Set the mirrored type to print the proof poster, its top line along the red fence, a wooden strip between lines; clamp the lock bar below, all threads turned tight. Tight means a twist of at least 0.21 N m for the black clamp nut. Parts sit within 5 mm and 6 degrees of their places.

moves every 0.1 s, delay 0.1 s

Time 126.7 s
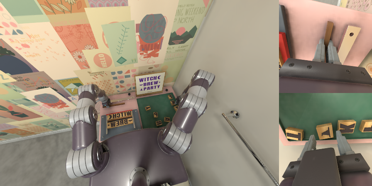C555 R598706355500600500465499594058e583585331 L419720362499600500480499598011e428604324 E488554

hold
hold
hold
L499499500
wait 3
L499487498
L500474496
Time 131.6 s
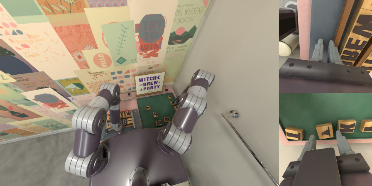C555 R598706355500600501465499594058e582585332 L460717300499600500479500598017e463592317 E488554

L496500513
L497499512
L498499511
L498499507
hold
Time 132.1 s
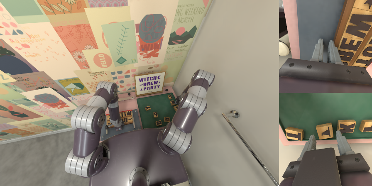C555 R598706355500600501465499594058e582585332 L458717306499600500479500598016e460591318 E488554

hold
hold
R501508499 L501499494
R503517500 L502498489
R503520499 L502488489
R501519499 L499476494
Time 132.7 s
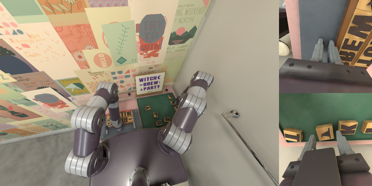C555 R599710355500600500465500594058e583589332 L459717304499600500479500598017e461591318 E488554

R500517498 L486468500
R499514498 L471467506
R498507499 L456478514
R498501500500500500460 L446492520
R499498500500500500460 L442499523500500500500
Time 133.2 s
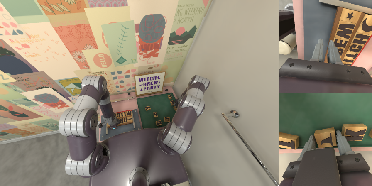C555 R599718355499600500465499594056e584597334 L446703308500600500479500598017e441576315 E488554

R500497499500500500490 L442500524
R500486499500500500490 L442500523
R498474498500502500490 L442499523
R486469493500512499500 L441499523
R472473487500523500500e491481501 L440499524e468509489
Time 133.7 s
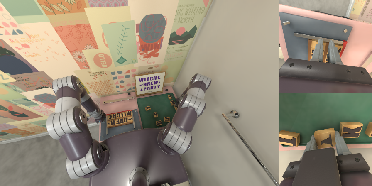C555 R599713355499600500466500594049e584592332 L419703319500600500480500598017e421576311 E488554

R461483483500530500500 L439499524
R456493480500534500500 L440499523
R454498480500536501500 L441500523
R455500480499537501500 L444500522
R456500479499537501500 L456499517
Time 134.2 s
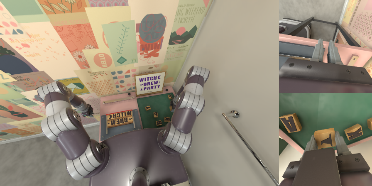C555 R578705346500600501526499597049e571579335 L387703334501600500479500598017e404585307 E488554

R456499480500536501500e468498504 L470499511
R456499480500536501500e465498506 L485499505
R455499481500536501500e462500507 L495499501
R456500480500536501500e459501506
R456500480500536501500e457501504
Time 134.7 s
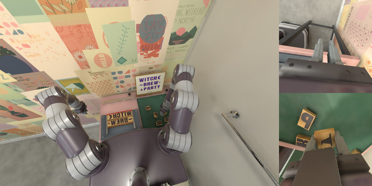C555 R557706337501600500576499565049e556579338 L376704338501600500479500598017e401589306 E488554

R455500479500537501500e455502501
R455499480501537501500e451502499 Le500501499
R455499480501536502500
R456500480500536502500
R456500480500536502500
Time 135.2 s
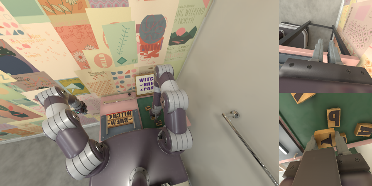C555 R533706327502600501600498504049e530580337 L376704338500600500479500598017e401589306 E488554

R456500479500536501500
R456500479500536501500
R456500480500536502500
R455499481500536502500
R455499481499537502500
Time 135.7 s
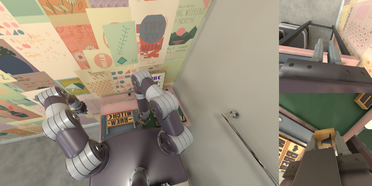C555 R508706316502600501577499436049e498581322 L376704338500600500479500598017e401589306 E488554

R456500480499537502500
R458500481500535501500
R464499483500529501500
R473499487499522501500
R485500493499513501500
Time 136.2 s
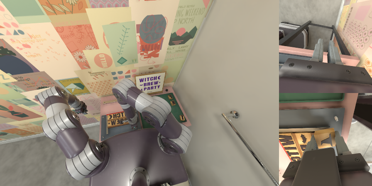C555 R487706307501600500527500404049e484580307 L376704339500600500479500598017e402589307 E488554

hold
hold
hold
hold
hold
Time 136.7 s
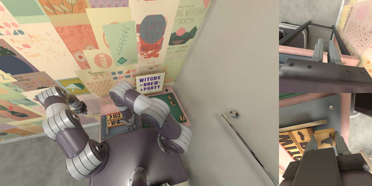C555 R484706306501600499520499402049e483580306 L376704338500600500479500598017e401589307 E488554

hold
R502499500 L502498499
hold
hold
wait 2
R500507499
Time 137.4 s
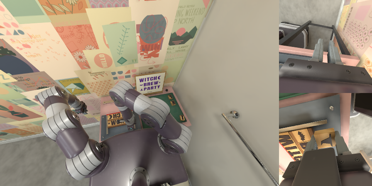C555 R484706307501600499520499402049e483580307 L376704338500600500479500598017e402589307 E488554

R500515499
R500520499
R501520499
R504515499
R505508500
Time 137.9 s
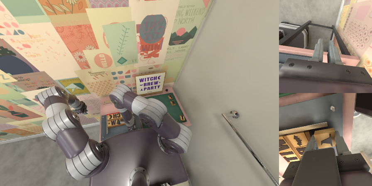C555 R484714307501600499520499402049e481588308 L377704338500600500479500598017e402589307 E488554

R504503500 L502499499
hold
hold
R501499499
R501499499500500500510
R501499499500500500506
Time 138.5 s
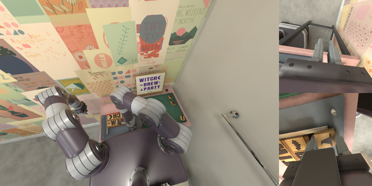C555 R485717307501600499520499402049e481590309 L377704338500600500479500598017e402589307 E488554

hold
hold
R501498500
R501488500
R503477501
